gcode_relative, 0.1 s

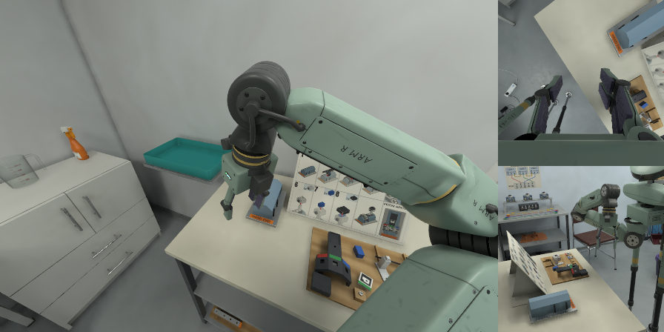R 488 146 1084, 14 18 -97, 84 -54 2, 64. Base. Camera 239 33 1360, 79 31 -53, 37 -93 0

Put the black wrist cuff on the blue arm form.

G91 G1 X8.1 Y-14.3 Z-6.5 A-0.8 B-1.5 C-3.4 S63.9
